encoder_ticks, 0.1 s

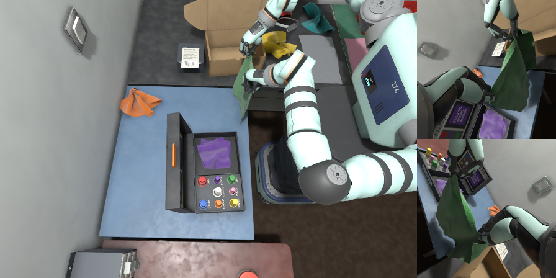R joints 63 83 -49 130 91 -73 62, 441 -215 243, 0 0 -100, 90 43 0, 0, tips 12 31 105, 18 40 105, 5 41 104. L joints 96 35 -75 111 85 -85 94, 442 -64 241, 0 0 -100, -85 53 0, 0, tips 12 -31 106, 18 -39 104, 4 -41 106. Torso joints 265. Base. Camera 600 379 870, -2 -39 -92, -100 1 2
2764,2998,1487,3530,3088,1222,2758,0,12,31,105,18,40,105,5,41,104,3141,2448,1198,3306,3012,1076,3121,0,12,-31,106,18,-39,104,4,-41,106,265,0,0,2048

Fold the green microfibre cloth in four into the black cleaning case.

2763,2997,1487,3529,3088,1222,2756,0,16,57,93,16,23,96,4,35,101,3140,2449,1198,3307,3012,1077,3120,0,15,-61,92,15,-23,96,4,-30,100,265,0,0,2048
